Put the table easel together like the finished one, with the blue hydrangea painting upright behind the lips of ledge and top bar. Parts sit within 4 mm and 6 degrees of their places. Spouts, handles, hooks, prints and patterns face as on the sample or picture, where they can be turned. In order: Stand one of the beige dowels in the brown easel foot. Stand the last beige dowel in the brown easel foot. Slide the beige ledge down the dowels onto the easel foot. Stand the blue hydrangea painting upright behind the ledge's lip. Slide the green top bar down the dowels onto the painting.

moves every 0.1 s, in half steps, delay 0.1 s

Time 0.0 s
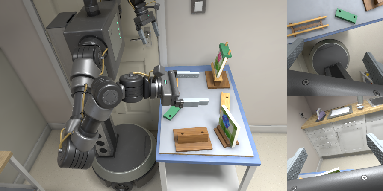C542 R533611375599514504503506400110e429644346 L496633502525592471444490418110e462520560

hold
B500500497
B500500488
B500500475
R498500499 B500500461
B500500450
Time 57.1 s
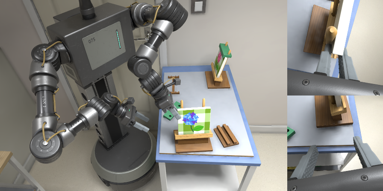C542 R484694412577562487499480402066e397651359 L519680408550584481498479402015e517583453

hold
hold
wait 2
L497494500
L493486503
L484472508500502500500
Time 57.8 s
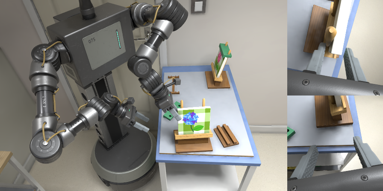C542 R484694412577562487500480402066e397651359 L519679408550585481499479402035e517583453

L476462513498504499500
L476462517498512499500e491460513
L479474519498520499500e493456517
L491492523498528499500e509468519
L500510524497534498526e528488520
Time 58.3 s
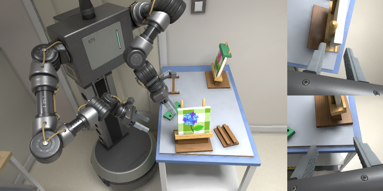C542 R483694412577562487499480402066e397651359 L514672411549584477491478403035e516575456

L506522523497538498500e542504520
R502500501 L507526525497540498500e548512522
L509524526496540499500e555516526
L506524526496542499500e557518530
L506524526497540498500e560522533
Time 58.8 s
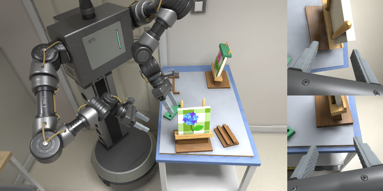C542 R484694412577562487500480402066e397652359 L515676417540582460461476411061e525575461

L505524528497542498500
L506524529497540498500
L506526529495540497500
L506526529494540498500
L504524530496542499500
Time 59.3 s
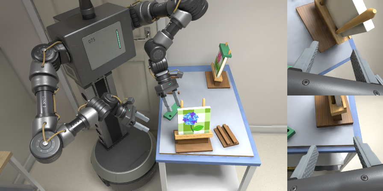C542 R484694412577562487500480402066e397652359 L516682424526580446432475431061e542583471

L505524531497542498500
L505524531497542498500
L503524531497542498500
L503524531496542499500e560574623
L503524531494542498500e544570622
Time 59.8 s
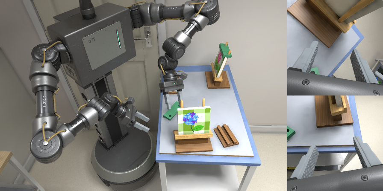C542 R484694412577562487500480402066e397652359 L517689431506578438413474459061e564602497

L505522531494542498500
L504522532494542498500
L504524532495542497500
L503526531495542497500
L503524531497542498500
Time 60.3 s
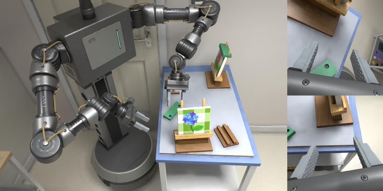C542 R484694412577562487500480402066e397651359 L518695439485575436403475493061e572616523

L503526534497542498500
L503524534497540498500
L503526534497540498500
L504524532496542499500e501498520
L504524532496542499500
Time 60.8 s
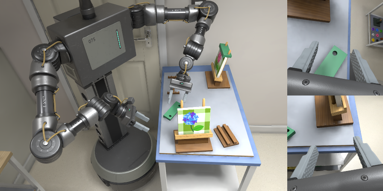C542 R484694412577562487500480402066e397651359 L519701447466574442406478527061e572620535

L504524532497540498500
L504522530497536498500
L503520527497532498500
L503514520498522499500
L501508513498514499500
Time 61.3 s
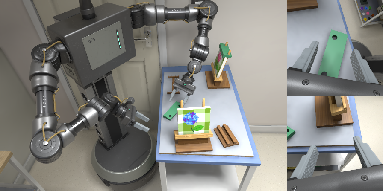C542 R484694412577562487500480402066e397652359 L520706455449573454420480557061e572620536

hold
hold
L500500500
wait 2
L498508499
L494516498
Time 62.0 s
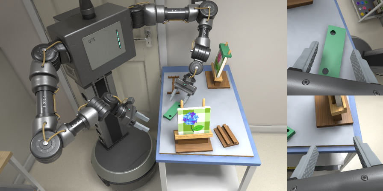C542 R484694412577562487500480402066e397652359 L520707456447573456424481562061e572620536

L490530498
L485538497503502500500
L485542497
L487538498e495538494
L492526497
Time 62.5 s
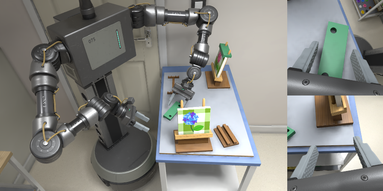C542 R484694412577562487500480402066e397652359 L518716455447573458424480562061e571624532

L496514499500498500460
L498506499498500499460
L497504500500500500460
L500502500500500500460
L500500500500500500490
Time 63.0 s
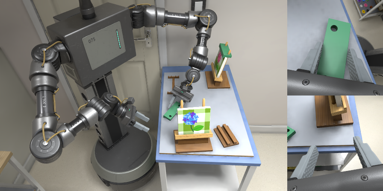C542 R484694412577562487499480402066e397652359 L517719455447573458424481562045e571629532

L500500500500500500490
L500500500500500500490
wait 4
L500494500
L500484500
L504466498500496500500
L507448497500492500500
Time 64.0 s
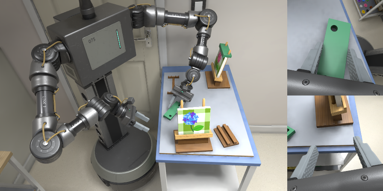C542 R484694412577562487500480402066e397652359 L517718455447573458424481562045e571628532

L513424495500484500500
L520406492500478500500
L528396488499470502500e502442546
L533392484499464502500e502440543
L534394480500462500500
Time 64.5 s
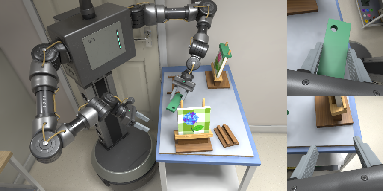C542 R484694412577562487500480402066e396652359 L521699454454573450415481550045e572618541

L533396477500460500500
L533404477500460500500
L533410474500458500500
L531420473500460500500e496448495
L529424469500458500500e497446483
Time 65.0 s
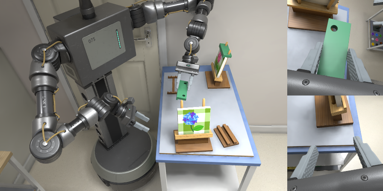C542 R484694412577562487499480402066e396652359 L529674448473573437404480518045e571605547

L526434470500458500500e495444469
L525440468500458500500e495444462
L525448468500460500500e492442455
L523452467500460500500e489440446
L520460468500458500500e486442434
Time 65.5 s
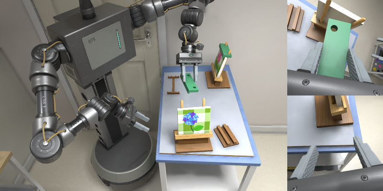C542 R484694412577562487500480402066e397652359 L536658441497573432403480484045e570592540

L519466467500458500500e480436425
L517472465500458500500e473434417
L514476466500458500500
L511480466500458500500
L510486468500458500500
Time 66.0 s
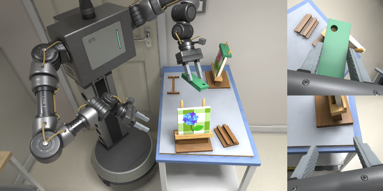C542 R484694412577562487499480402066e397652359 L541650433520573435415480451045e564576522

L507490469500458500500
L505494469500458500500
L502498470500460500500
L499502470500458500500e429468403
L497506473500458500500e420470405
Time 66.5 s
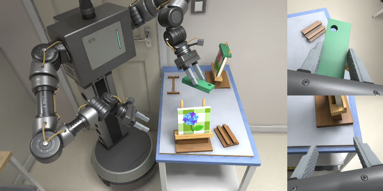C542 R484694412577562487499480402066e397652359 L543648425541573446437480425045e551565498

L494508474498458499500e410468410
L490512476500458500500e413480415
L487512476500460500500e412488421
L485516480500460500500e413496426
L484518481500460500500e419508431
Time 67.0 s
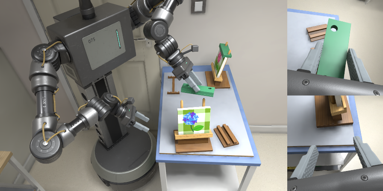C542 R483694412577562487499480402066e397652359 L541650418558573463467480408045e531559477

L482518485500462500500
L482516487500468500500
L487512491500478500500
L492506494500486500500e471506479
Le478498489
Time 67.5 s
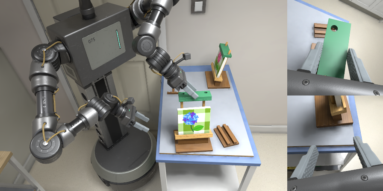C542 R484694412577562487499480402066e397652359 L537654414566573482495480402045e516563463

hold
L500500500500500500500
L500500500
hold
L500502500
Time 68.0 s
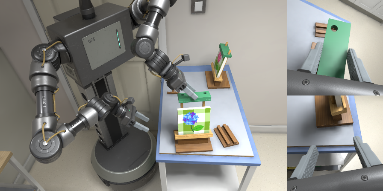C542 R484694412577562487499480402066e396652359 L536655414567573484498480402045e514563462

L500506500
L500512500498500499500
L500520500
L500524497
L500526497
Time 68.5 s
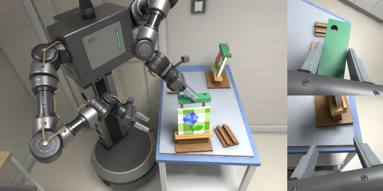C542 R484694412577562487499480402066e396652359 L536657414567572483498479402045e514564461

L501524496
L501528496
L500532493
L500532493
L500526493
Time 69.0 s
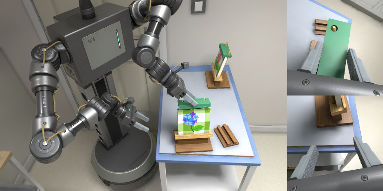C542 R484694412577562487499480402066e396652359 L536664413567572483498479402045e514570458

L501516496
L500510500
hold
L500504500
hold
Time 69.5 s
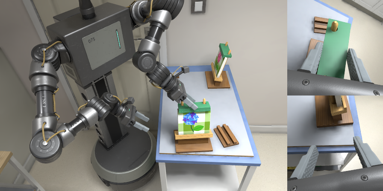C542 R483694412577562487500480402066e396652359 L536667412567572483498478402045e514573456

hold
L500502500500500500500
L502500501500500500521
hold
hold
hold
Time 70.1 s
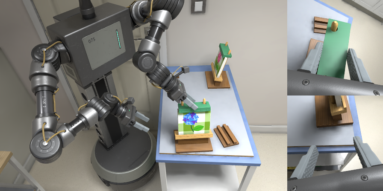C542 R484694412577562487499480402066e397652359 L536667412567572483498478402046e514573456

hold
hold
hold
L494494501
L490486503
L480466508
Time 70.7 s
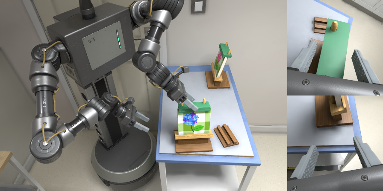C542 R484694412577562487500480402066e396652359 L536667412567572483498479402066e514573456

L470448511e477456516
Re498502499 L466426510e471440524
L468414511e461426531
L476406510e457418541
L483412507500500500525e464428541
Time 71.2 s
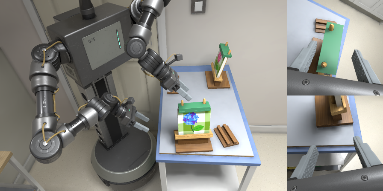C542 R484694412577562487499480402066e396652359 L529651414567572483498479402066e508561461

L489434505e480454532
L494456501
L500480500
hold
hold
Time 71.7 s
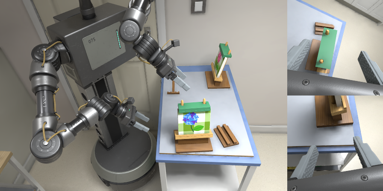C542 R484694412577562487499480402066e397651359 L527639415567572483498479402091e503550468

hold
hold
hold
hold
hold
